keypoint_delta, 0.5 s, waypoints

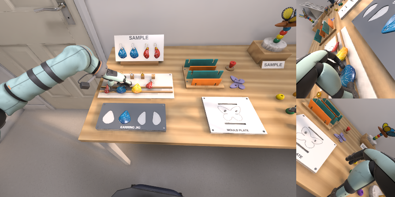R 410 333 138, 0 100 0, 15 0 99, 81, tips 13 -10 103, 18 89 104, 3 90 105. L -135 412 347, 0 100 0, -98 0 -20, 23, tips 13 -14 91, 14 -63 91, 5 -37 62. Base. Head 9 38. Camera 425, -4 81 59, 100 4 0

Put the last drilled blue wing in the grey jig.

R500500500 L490479457504500501495500499t500497499i500503499m500500495 B500500500 E500500
